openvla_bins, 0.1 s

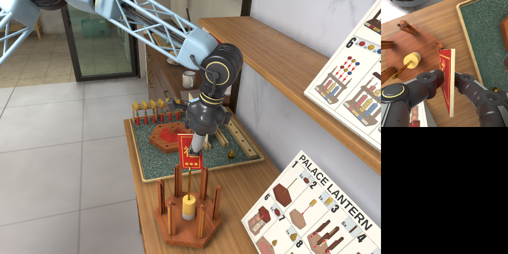R 9 60 811, -23 71 66, 13 -65 75, 0, tips 0 -11 175, 30 94 176, 0 9 177, -30 98 176. Base. Camera 1533, 3 -82 -57

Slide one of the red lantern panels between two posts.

130 131 130 128 125 132 0 128 128 128 128 128 128 128 128 128 128 128 128 128 128 128
